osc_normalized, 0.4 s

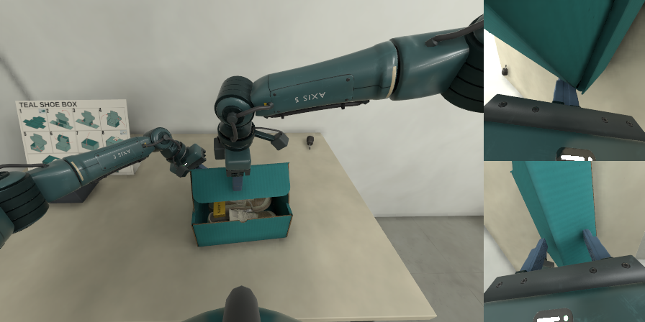R 471 13 236, 25 3 -97, -96 -8 -26, 66. L 612 113 98, 18 -57 -80, -7 81 -59, 0. Base. Head 0 39. Camera 115 0 561, 78 0 -63, 0 -100 0

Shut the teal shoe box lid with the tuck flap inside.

[0.009, -0.002, -0.278, 0.000, 0.000, 0.000, -0.20, -0.015, 0.010, -0.001, 0.000, 0.000, 0.000, 1.00, 0.000, 0.000, 0.000, 0.000, 0.000]
